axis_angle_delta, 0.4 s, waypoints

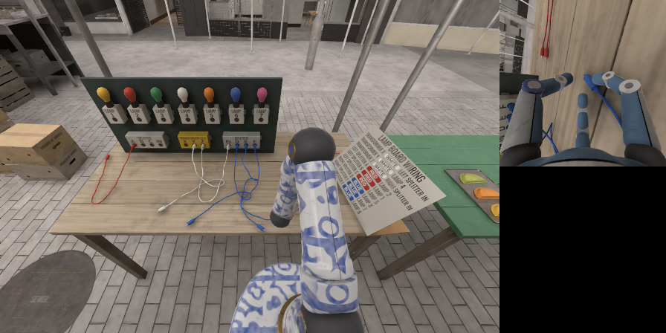R 543 -51 39, 74 -38 -56, -50 26 -83, 35, tips 0 -26 147, 22 13 146, -22 13 146. Base. Head 0 46. Camera 21 151 775, 70 0 -72, 0 -100 0

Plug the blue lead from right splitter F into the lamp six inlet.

position: 0.6 -0.3 -2.1; gripper: 3.5; thumb: 0.0 -0.1 0.0; index: 0.0 0.0 0.0; middle: 0.0 0.1 0.0
